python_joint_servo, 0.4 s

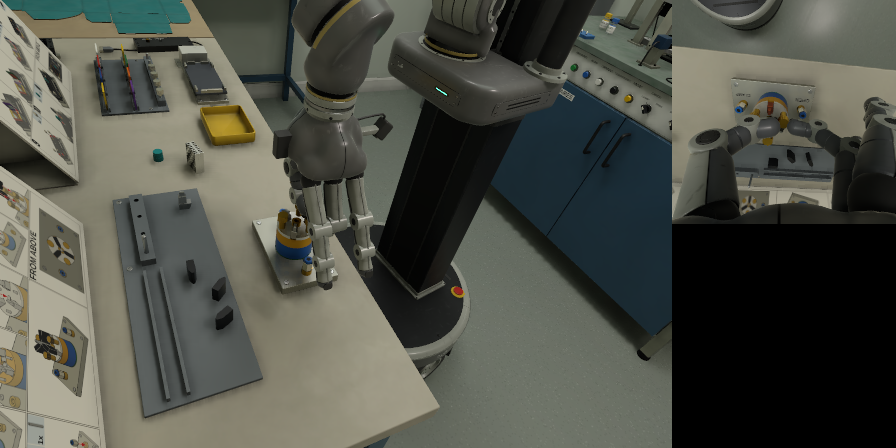R joints -14 32 14 104 -24 52 -63, 549 232 937, 0 0 -100, 13 99 0, 8, tips 0 -17 157, 30 109 169, 0 14 159, -30 108 169. Torso joints 773. Base. Camera 841 601 1357, -51 -55 -66, -81 56 16
arm.servo_j([-0.247, 0.566, 0.246, 1.815, -0.425, 0.907, -1.095])
arm.gripper.move(0.008)
arm.move_thumb(0.000, -0.017, 0.157)
arm.move_index(0.030, 0.109, 0.169)
arm.move_middle(0.000, 0.014, 0.159)
arm.move_ring(-0.030, 0.108, 0.169)
torso.move(0.773)
base.move(0.000, 0.000, 0.000)

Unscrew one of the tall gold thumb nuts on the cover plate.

arm.servo_j([-0.092, 0.600, 0.443, 1.810, -0.584, 0.944, -1.869])
arm.gripper.move(0.000)
arm.move_thumb(0.000, -0.015, 0.157)
arm.move_middle(0.000, 0.011, 0.158)
arm.move_ring(-0.030, 0.109, 0.169)
